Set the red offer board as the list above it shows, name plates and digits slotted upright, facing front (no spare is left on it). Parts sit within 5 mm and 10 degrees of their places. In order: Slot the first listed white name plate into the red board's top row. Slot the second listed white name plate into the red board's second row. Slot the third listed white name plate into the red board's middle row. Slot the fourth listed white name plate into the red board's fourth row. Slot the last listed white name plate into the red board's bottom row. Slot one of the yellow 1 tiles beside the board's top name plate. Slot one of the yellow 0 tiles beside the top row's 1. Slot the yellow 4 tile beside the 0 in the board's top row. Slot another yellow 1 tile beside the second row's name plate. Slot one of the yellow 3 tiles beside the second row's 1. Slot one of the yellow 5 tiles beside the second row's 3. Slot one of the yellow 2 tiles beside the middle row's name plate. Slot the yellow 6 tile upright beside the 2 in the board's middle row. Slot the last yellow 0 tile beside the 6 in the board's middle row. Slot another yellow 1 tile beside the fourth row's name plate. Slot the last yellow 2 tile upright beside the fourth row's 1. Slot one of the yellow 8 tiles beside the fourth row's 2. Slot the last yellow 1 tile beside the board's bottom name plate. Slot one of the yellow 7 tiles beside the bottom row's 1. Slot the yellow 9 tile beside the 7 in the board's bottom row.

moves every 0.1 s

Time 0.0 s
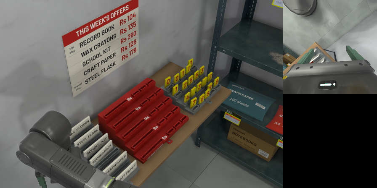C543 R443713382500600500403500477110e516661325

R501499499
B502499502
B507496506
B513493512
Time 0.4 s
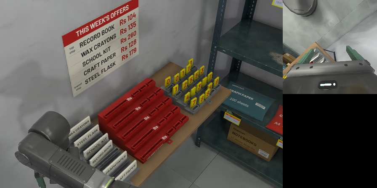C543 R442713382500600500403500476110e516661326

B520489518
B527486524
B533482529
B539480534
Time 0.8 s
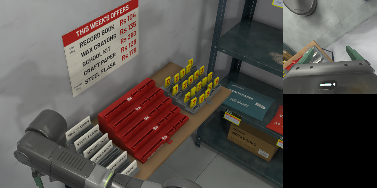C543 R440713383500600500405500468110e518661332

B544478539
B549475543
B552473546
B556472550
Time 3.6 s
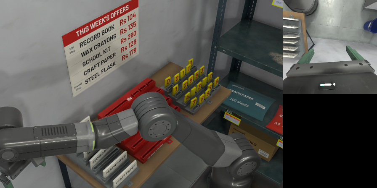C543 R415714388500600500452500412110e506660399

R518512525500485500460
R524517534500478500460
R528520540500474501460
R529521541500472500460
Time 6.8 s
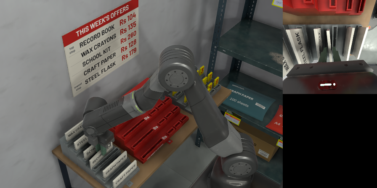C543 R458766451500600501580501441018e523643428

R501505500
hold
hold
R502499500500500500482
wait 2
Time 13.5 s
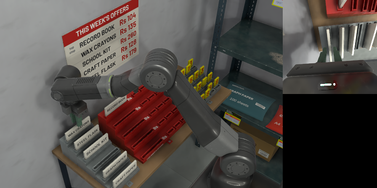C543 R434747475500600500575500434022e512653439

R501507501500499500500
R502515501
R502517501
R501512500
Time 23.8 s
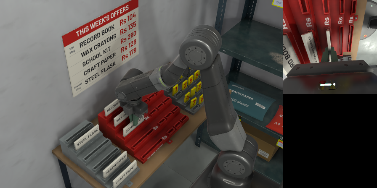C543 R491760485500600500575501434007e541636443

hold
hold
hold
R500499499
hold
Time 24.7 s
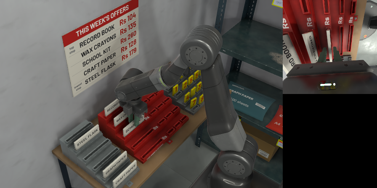C543 R491758485500600501575501434022e541636442

R500476492
R498470483
R497478469
R495491458
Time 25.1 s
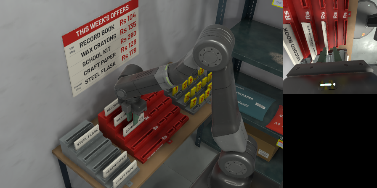C543 R489749475499600501575501434022e548632436

R493501453
R493506452
R494511453
R494514454499500500500
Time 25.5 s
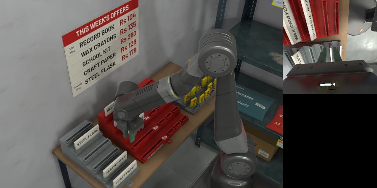C543 R486752455500600501575501434022e549631429

R493518455
R494520457
R495522461
R496524467
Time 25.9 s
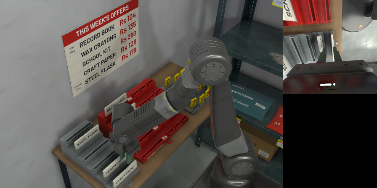C543 R483762437500600501575501434022e543633422

R497520479
R498514490
R500507497
R501502500
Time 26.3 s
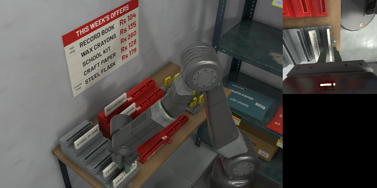C543 R482767432500600500575500434022e538635420

hold
hold
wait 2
R502508501
R502515502
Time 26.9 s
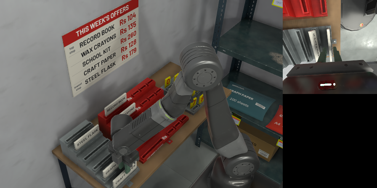C543 R482767432500600500575500434022e536636420

R501516502
R501513501
hold
R501502500
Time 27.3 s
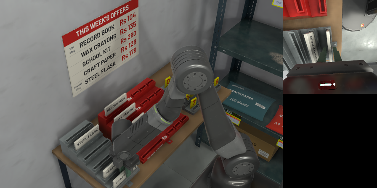C543 R482774433500600500575500434022e532638420

hold
R501499500500500500478
hold
hold
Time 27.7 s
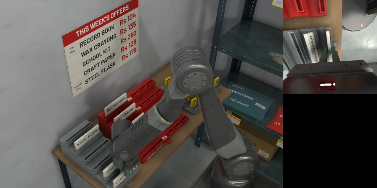C543 R482774433500600500575500434014e532638419

hold
hold
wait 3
R501492501
R501482502
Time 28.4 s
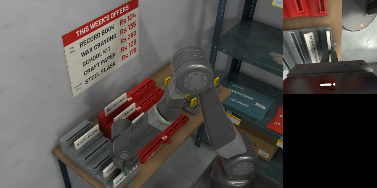C543 R482773433500600500575500434007e533638420

R503469507
R507461515
R513462527
R517469538
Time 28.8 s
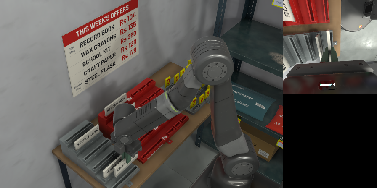C543 R485758439500600500575500434007e546632423

R518479546
R519488549
R520497550
R521504549
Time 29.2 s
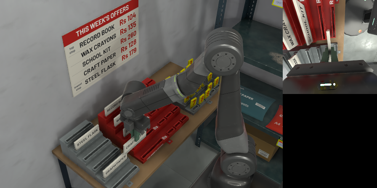C543 R493752460500600500575500434007e553630429

R519514546
R516521539
R510522525
R505519511
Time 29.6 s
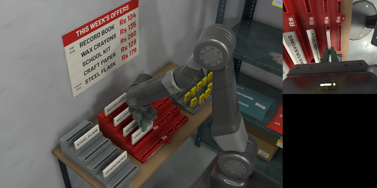C543 R500759476500600500575500434007e549632437

R503511503
hold
hold
hold
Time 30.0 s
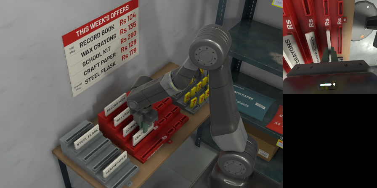C543 R501762477500600500575500434007e547633438

R500503500
R500506500
R500509500
R500510500
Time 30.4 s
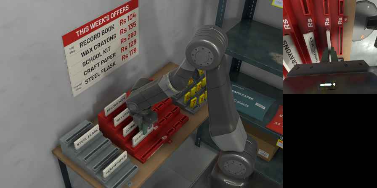C543 R501765477500600500575500434007e544634439

R501507500
R501504500500500500515
hold
hold
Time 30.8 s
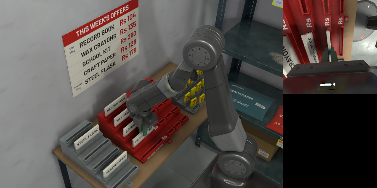C543 R501767477500600500575500434007e543635440

hold
hold
hold
hold
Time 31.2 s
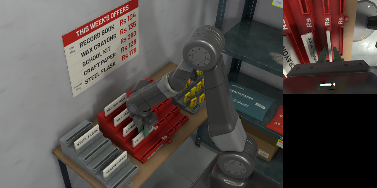C543 R500767477500600500575500434022e543635440

hold
hold
hold
R501493499
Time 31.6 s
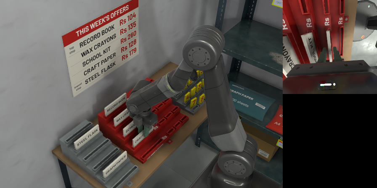C543 R501767477500600500575500434022e543635440

R500484499
R495471499
R488462498
R476464494
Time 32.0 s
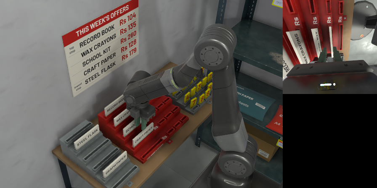C543 R497754476500600500575500434022e550632437

R464472492
R455481491
R452487491
R451493490
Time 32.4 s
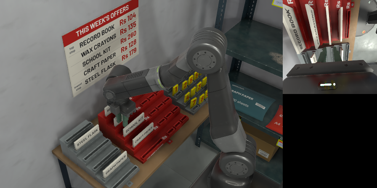C543 R477746473500600500575500434022e544633435

R451497490
R451500490
R451503490
R453507490
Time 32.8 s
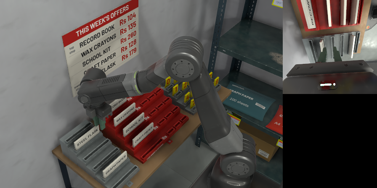C543 R455747468501600500575500434022e529640435

R458509491
R472510494
R485509497
R495505499
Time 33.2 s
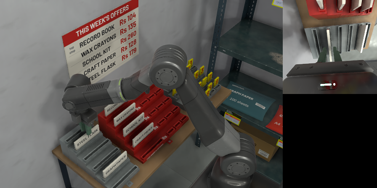C543 R443751466501600500575500434022e518647435

hold
hold
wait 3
R502499501
hold
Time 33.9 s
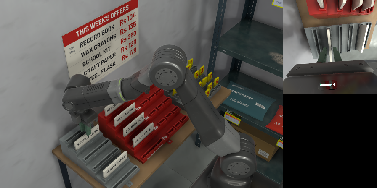C543 R443751466500600500575500434022e518647435

hold
hold
R501507500
R502515500500500501500
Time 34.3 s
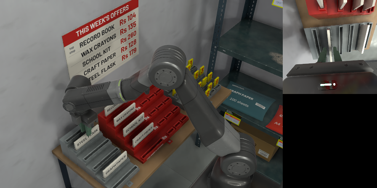C543 R443752466500600500575500434022e518648435

R502516500
R502512500
R501506500
hold
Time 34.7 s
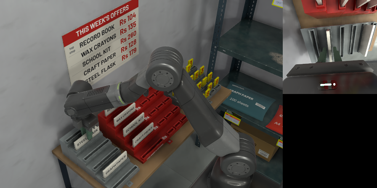C543 R444758466499600500575501434022e516649436

hold
R501499500500500500478
hold
hold
hold
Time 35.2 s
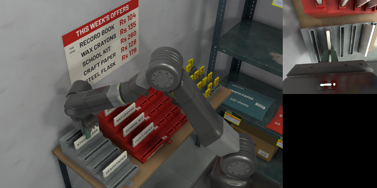C543 R443758466500600500575500434007e516649436

hold
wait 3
R502492501
R502482501
R504468500
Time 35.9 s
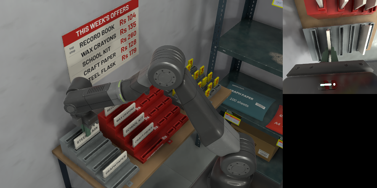C543 R444753467499600500575501434007e517648435

R508458500
R521458501
R535465502
R546478502
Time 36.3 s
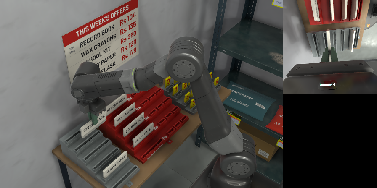C543 R452738467499600500575501434007e530640434

R551490502
R553500502
R553506502
R552512502
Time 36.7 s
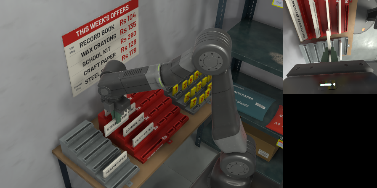C543 R477738468499600500575501434007e547632432

R550517502
R548522501
R546526501
R543531502
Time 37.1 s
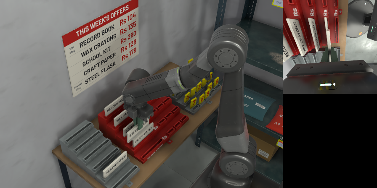C543 R495747468499600500575501434007e557629431

R538535502
R530539501
R522539501
R513531500
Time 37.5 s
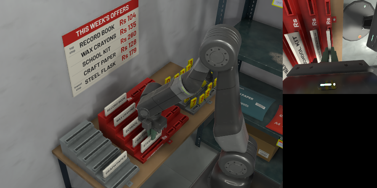C543 R510765469500600500575500434007e552631434

R506520500
R502510500
hold
hold
hold
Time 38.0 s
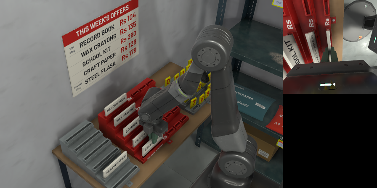C543 R510769469499600500575500434007e548632436

hold
hold
R499500499
hold
hold
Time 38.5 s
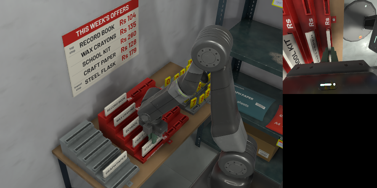C543 R510769468500600500575500434007e547632436

hold
R501502500
R502506500
R502509500
R501510500
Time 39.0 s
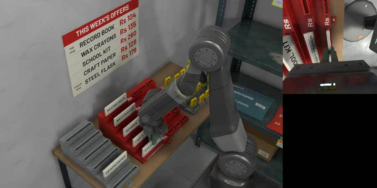C543 R510772468499600500575501434007e545633437

R500507500
R501504500
R501501500
hold
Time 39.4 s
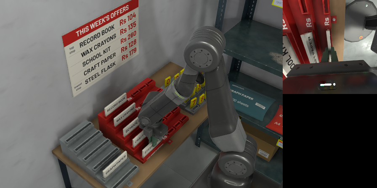C543 R510774469500600500575500434007e543634438

hold
hold
R501500500500500500515
hold
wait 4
